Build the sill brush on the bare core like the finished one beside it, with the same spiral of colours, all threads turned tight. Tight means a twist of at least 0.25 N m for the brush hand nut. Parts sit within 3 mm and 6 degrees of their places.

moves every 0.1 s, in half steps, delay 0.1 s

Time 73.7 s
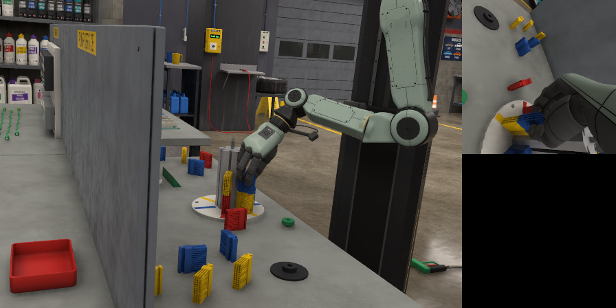C513 R521596594473594522438501422019t519536648i531574650m508574649r486552567e621544557

R516450466499490498500
R525460436497482497500t501498500r500499507
R503476431496472495500t501500500r500499507
R471492439495466494500r500499506
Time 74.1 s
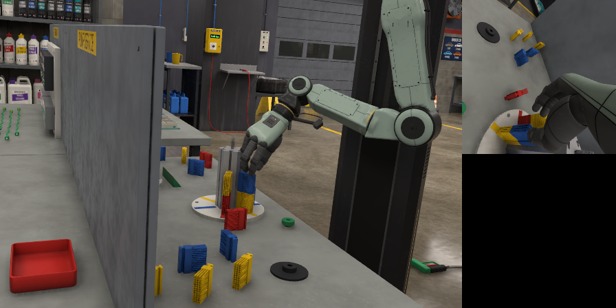C513 R525585584472594519446501416033t519530648i531582650m508582650r486549575e624544558

R453502443495464494500i499500500
R455508441495462494500
R466508435497462493500
R479508430497462493500
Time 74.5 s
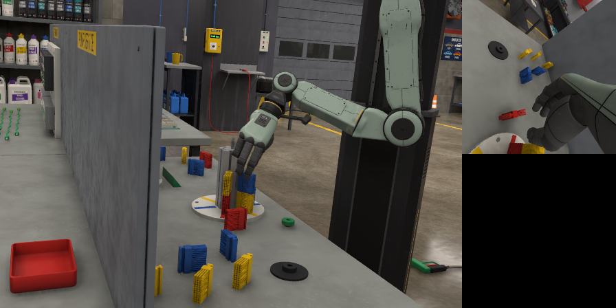C513 R517586573473596510467501405033t520530648i531582650m508582650r487548579e616546567

R485508427497462493500
R488508428497462493500
R489508426497462493500
R492508427498462491500
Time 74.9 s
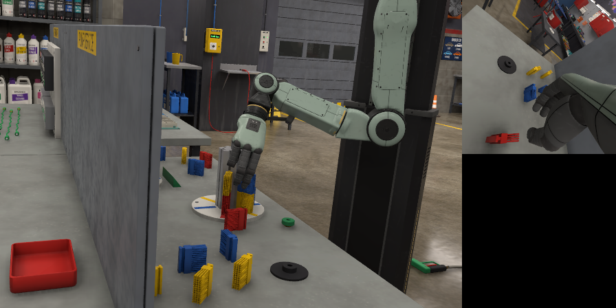C513 R513588555477597502499501400032t520530648i530582650m508582650r486548579e603548574

R494508425498464491500
R496508426498464491500
R498508424499462493500
R498508424499462493500
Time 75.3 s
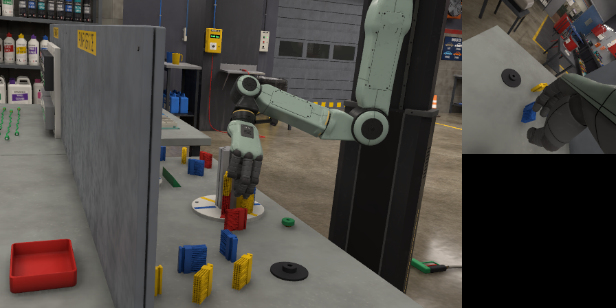C513 R513589538484599497527501404032t520530648i530582650m508582650r486548579e591548574

R498508424501462492500
R498508424502462493500
R501508425502464493500
R501510425502464493500
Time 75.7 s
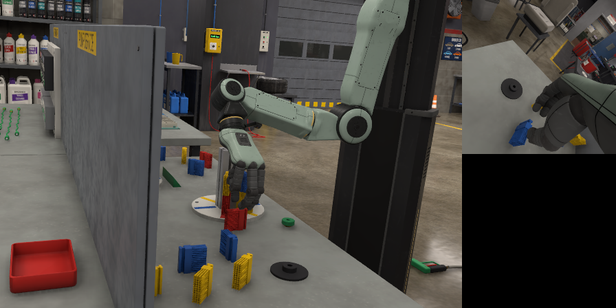C513 R513591522490599495553501415032t520530648i530582650m508582650r486548579e578547569

R501510425502464493500
R501510425503464495500
R501510425503462495500
R501512425503464495500
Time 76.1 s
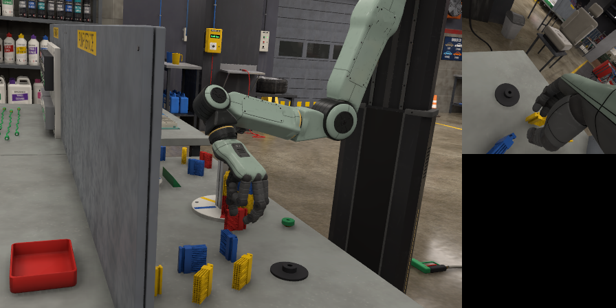C513 R513593507496600497572501431032t520530648i530582650m508582650r486548579e568544561

R501516422505468496500
R503522421503474497500
R502526439502484499500
R502526465500494500500
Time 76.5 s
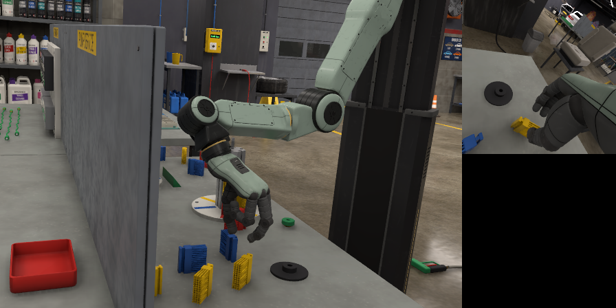C513 R514597490500600500587500451032t520530648i530582650m508582650r486548579e556536548

R501516486
hold
R498500501
hold
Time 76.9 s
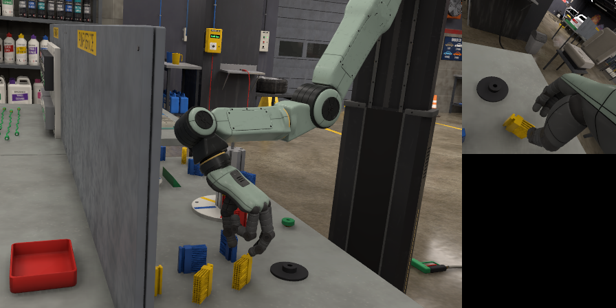C513 R514601485500600500588500453032t520530648i530582650m508582650r486548579e554534544

R500504500
R500516500
R497532500
R497542500500498500500
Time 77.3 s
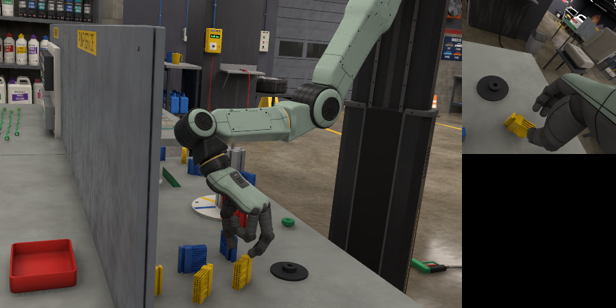C513 R514604485500600500588500453032t520530648i530582650m508582650r486548579e553534544

R497544500i500499500m500499500
R499538498t500504500i500496500m500495500
R500528500t500508500i500492500m500492500
R500514500t500510500i500490500m500490500
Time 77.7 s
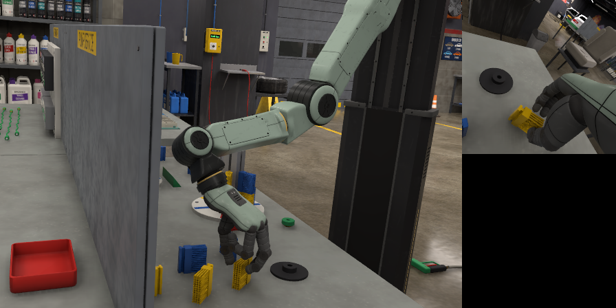C513 R514612485500600500589500454030t520531648i530580650m508581650r486548579e551532542

Rt500510500i500490500m500494500
Rt500503499i500499499m500498499
Rt501509497i499497498m499496498r500500497
Rt502516494i499494497m499493496r500500496
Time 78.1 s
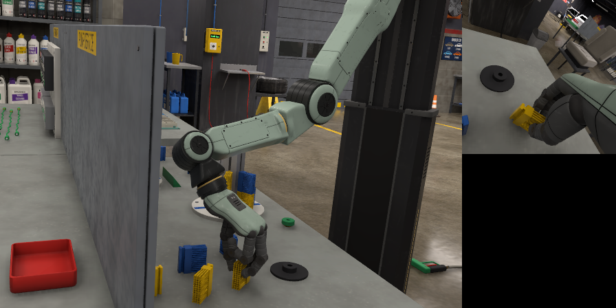C513 R514614485500600500589500454016t519538649i531573650m509574650r486548579e551532542

Rt502516495i499492498
R501496502t501516495i499491497m500491497r500500497
R503476510500502500500r500500497
R502458522500504500500r500500497
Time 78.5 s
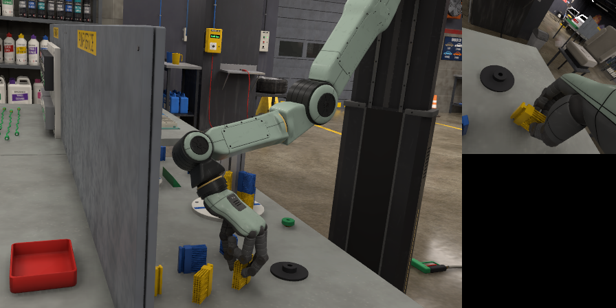C513 R514613485500600500589500454014t520540648i531573650m508573649r487548574e552533543

R504454543500510500500r500501497
R508456561500518500500
R510462569500526500500r500501497
R509466568502532499500
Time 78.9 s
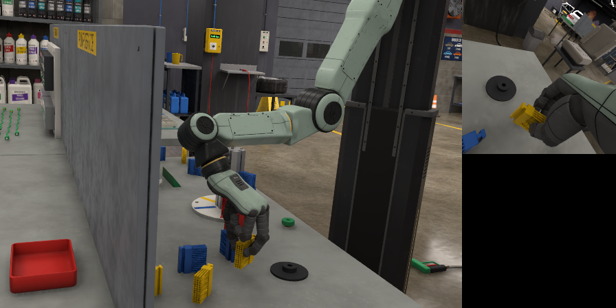C513 R514604494499600500585500447014t520540648i531573649m509573650r486549571e559538551

R508470563502536499500r500501497
R508474561502538499500
R508474561502538499500
R508474561502538499500r500501499
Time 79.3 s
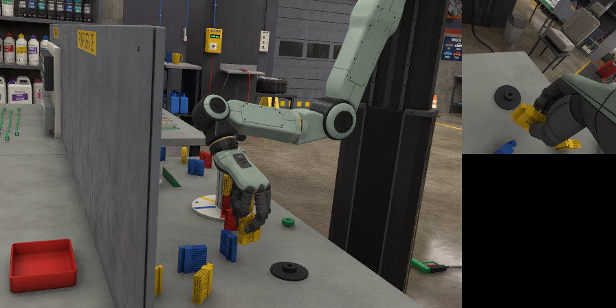C513 R516597508499600500568500427014t520540648i531573649m509573650r486550568e570544562

R508474561500536500500
R508476561500536500500
R508476561502538499500
R507476559502538499500
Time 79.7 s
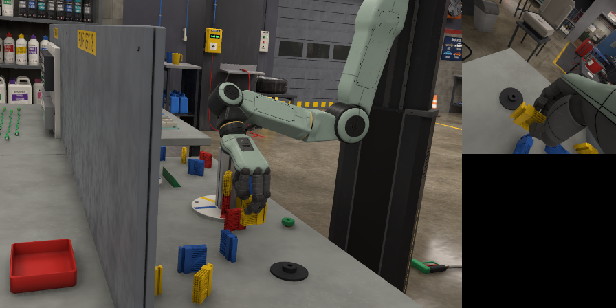C513 R518591523500600499541500409014t520540648i531573649m509573650r486551567e584548571

R507476559502538499500
R508476561502536499500
R508476561503536500500
R508476561503536500500
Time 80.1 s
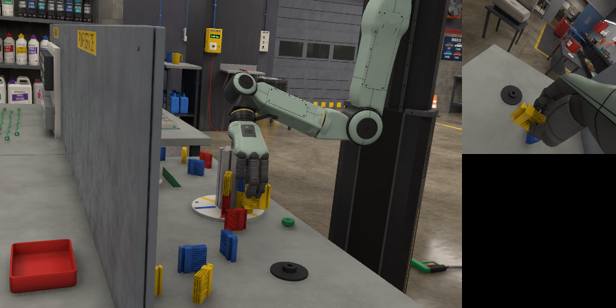C513 R519585536500600499513499401014t520540648i531573649m509573650r486551567e595549574

R508476561502536499500
R507476559502538499500
R507476559503538500500
R507476559503536500500
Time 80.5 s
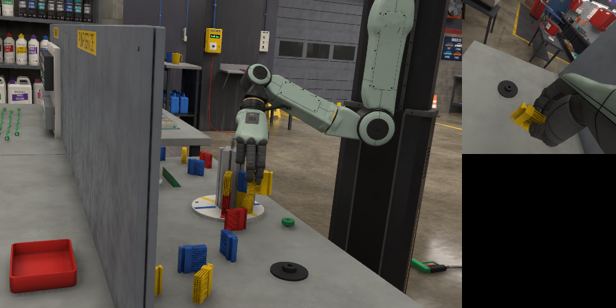C513 R521579550500600500484500401014t520540648i531573649m509573650r486551567e603548574

R505476560502536499500
R505476560502538499500
R504476562503538500500
R504478562503536500500
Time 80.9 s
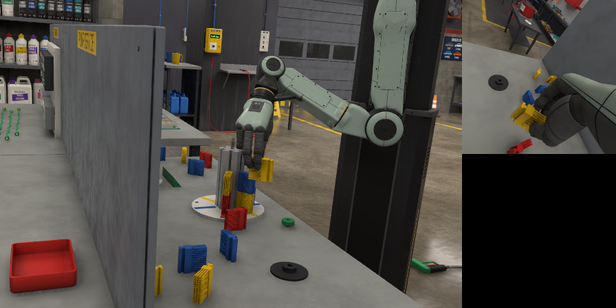C513 R522574563500600499456500410014t520540648i531573649m509573650r486551567e608548571

R504476562502536499500
R504476562502536499500
R501476561502538499500
R501476561502538499500
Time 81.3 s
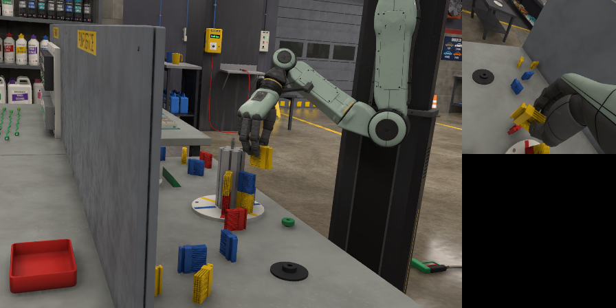C513 R523569577500600499433500426014t520540648i531573649m509573650r486551567e609548568

R501476561503536500500
R498476561503536500500
R496476562502538499500
R495476561502538499500
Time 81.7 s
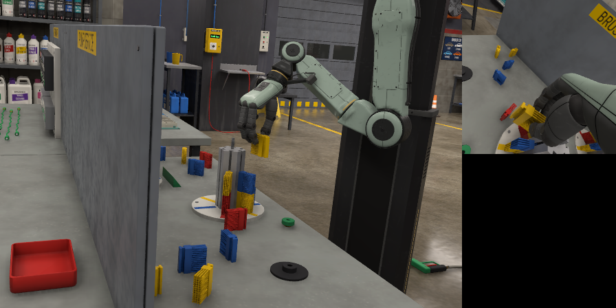C513 R523563590500600499415500448014t520540648i531573649m509573650r486551567e607548567

R494476562502536499500
R491476562502536499500
R487476560502538499500
R481476559502538499500
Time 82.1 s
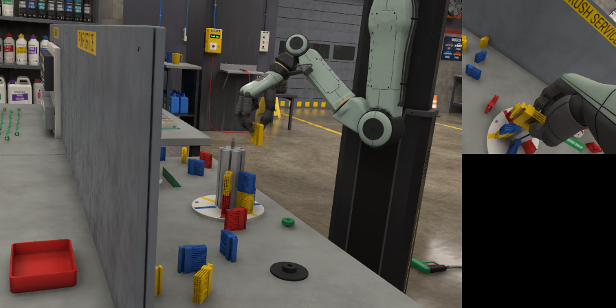C513 R522558602501600499404500471014t520540648i531573649m509573650r486551567e603548569

R473480555502536499500
R462484554502536499500
R458500552502536499500
R457528548503530500500
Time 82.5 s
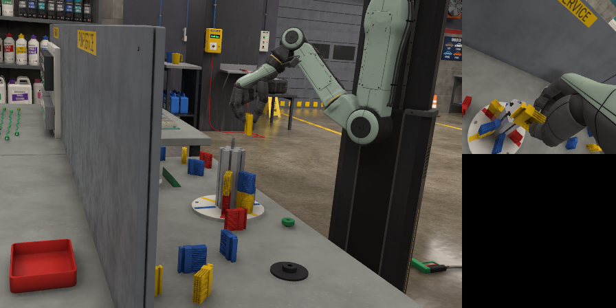C513 R515554616501600499400502503014t520540648i531573649m509573650r486551567e595549576

R466548535503520500500
R484552518501510502500
R497540505501504502500
R502520499
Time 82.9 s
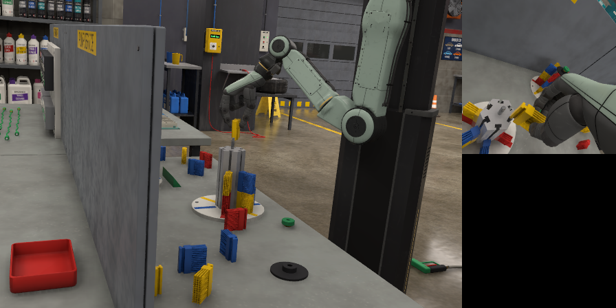C513 R509562623502600499401502516014t520540648i531573649m509573650r486551567e595549576

R500506497
hold
hold
R502500499503496503500
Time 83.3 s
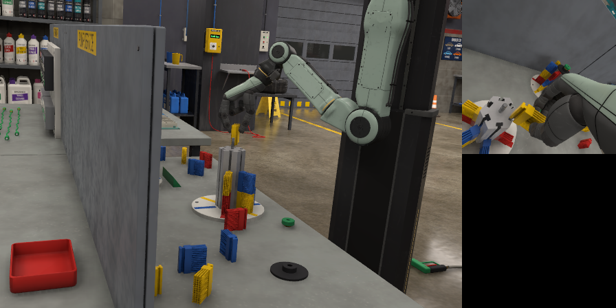C513 R509565623501600499401501516014t520540648i531573649m509573650r486551567e597549575

R504498499504494505500
R504502499
R501508502
R498510501
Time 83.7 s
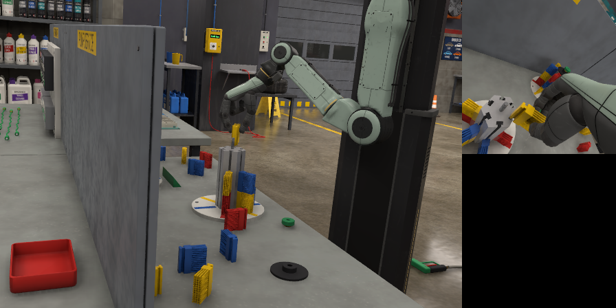C513 R509565623499600501401499514014t520540648i531573649m509573650r486551567e598549574

R500508500
R500508500
R500508500t502516495m499491496
hold
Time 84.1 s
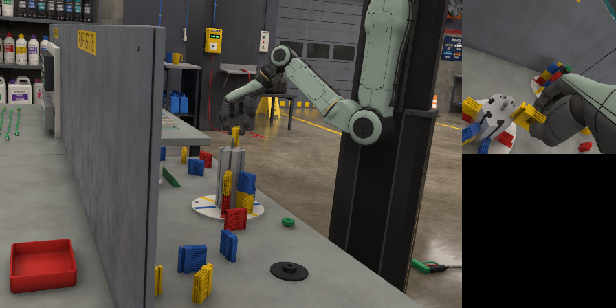C513 R509567623499600501401499514014t520540648i531573649m509573650r486551567e599549573

hold
R500500500
hold
R500502500
R500510500
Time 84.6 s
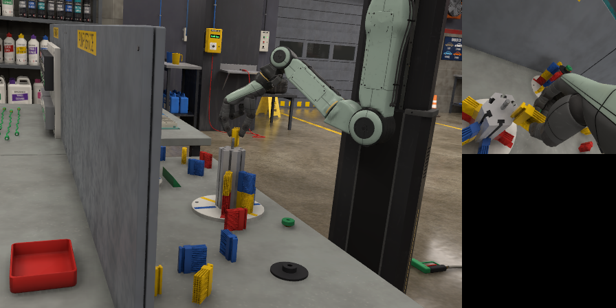C513 R509568623499600501401499514014t520540648i531573649m508573649r486551567e599549573

R500518500
R500526500
R500536500
R502558499
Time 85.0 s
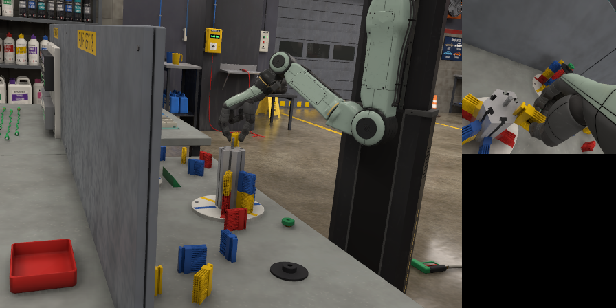C513 R509574623499600501401499514014t520540648i531573649m508573649r486551567e601548571

R500578500
R500580500
R500568500
R500552500
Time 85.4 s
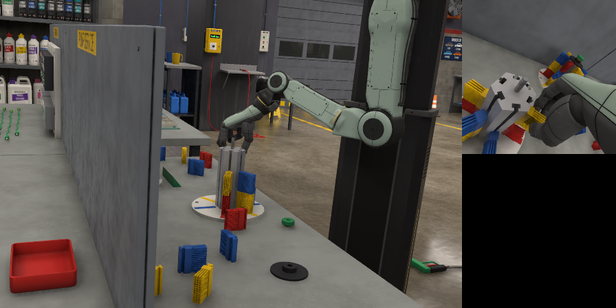C513 R509590623499600501401499514014t520540648i531573649m508573649r486551567e604548568

R500538497
R500524497
R500512500
hold
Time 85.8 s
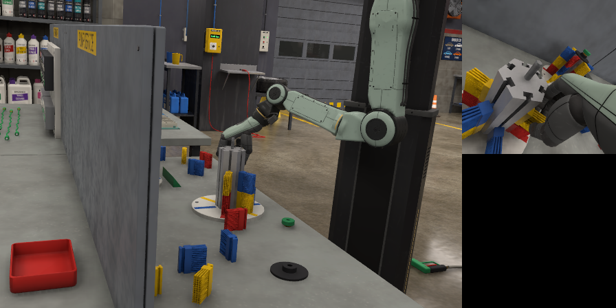C513 R509596623499600501401499514014t520540648i531573649m508572649r486551567e605548567

hold
Rt501512496i499494498m499493497
Rt500504499i500498500m500498499
Rt500499500i500501500m500501500
hold
Ri500501500m500501500
Rt500499500i500501500m500501500
R500496500i500501500m500501500
R500474500t500495500i500505500m500505500r500499501
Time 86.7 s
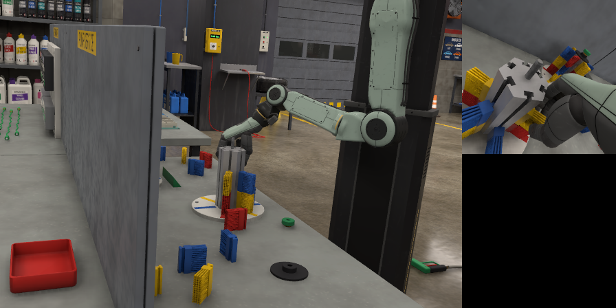C513 R509596623499600501401499514018t520537648i531575650m508575650r486551567e605548567

R498446501500498500500t500493500i500507500m500507500r500498506
R498420507500494500500
R498404510503490500500r500499507
R489402493504480499500r500499507
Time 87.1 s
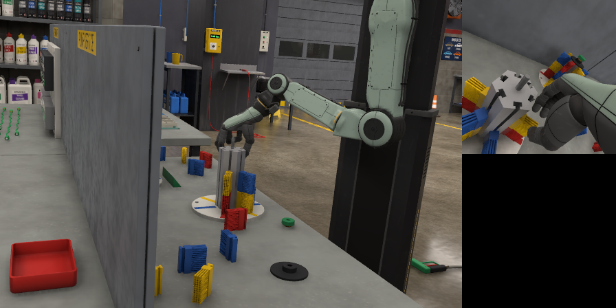C513 R509583623499600502401498511031t520531648i531581650m508581650r486549572e602548570

R480408472506472498500r500499506
R471428449509466498500
R466452430508464501500
R466472420508464501500
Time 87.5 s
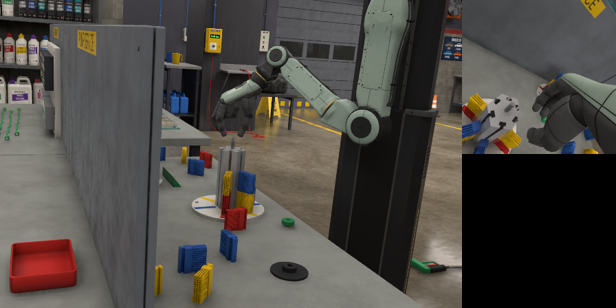C513 R504565616498600508401499489032t520530648i531582650m508582650r487548579e596549575

R466482414508462501500
R465494412507462502500
R466502414505464503500
R466508414505464503500
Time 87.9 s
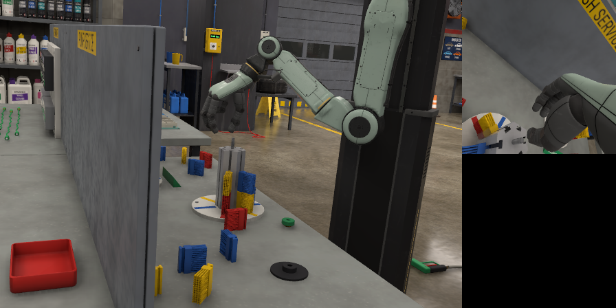C513 R497562598494599514407500462032t520530648i531582650m508582650r487548579e593548576

R468510413507462505500
R468512413507462505500
R466516414505464506500
R468520416503464507500
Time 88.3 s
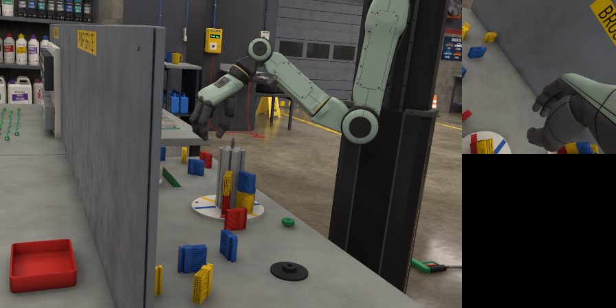C513 R490563581488598517419500441032t520530648i531582650m508582650r487548579e591548576

R470522416505462509500
R469520414505462509500
R469520414503462507500
R470522416503462507500
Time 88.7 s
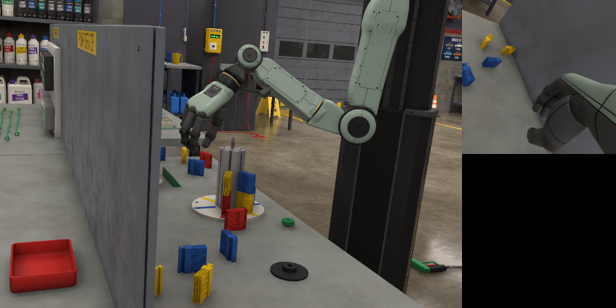C513 R482568560477596516441500419032t520530648i531582650m508582650r487548579e586548575

R473524416503464507500
R474522413502464509500
R475522415500462510500
R476522416500462510500
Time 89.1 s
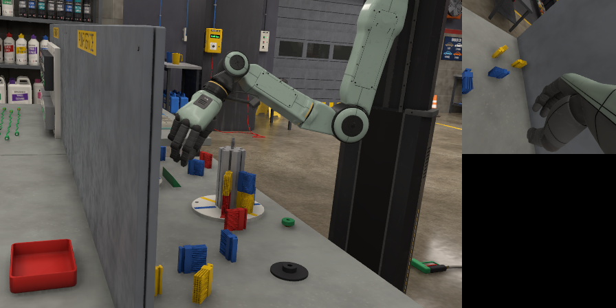C513 R475573542468594512466500406032t520530648i531582650m508582650r487548579e579547572

R478522415500464510500
R479522414500464510500
R479522414500462510500
R482522414498462510500
